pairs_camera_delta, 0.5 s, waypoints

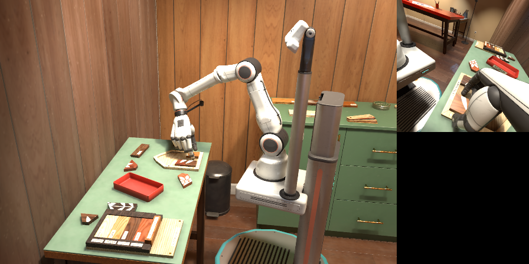R -24 102 1879, 30 86 41, -14 47 -87, 36, tips 22 27 176, 22 107 178, 9 62 104, -14 57 90, -30 55 83. Base. Camera 874, 1 -92 -40

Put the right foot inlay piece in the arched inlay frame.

position x=+2 y=-3 z=+7 grip=-1 thumb thumb_x=+0 thumb_y=+0 thumb_z=+0 index index_x=-1 index_y=+0 index_z=+0 middle middle_x=+0 middle_y=+0 middle_z=+0 ring ring_x=+0 ring_y=+0 ring_z=+3 little little_x=+1 little_y=+1 little_z=+1
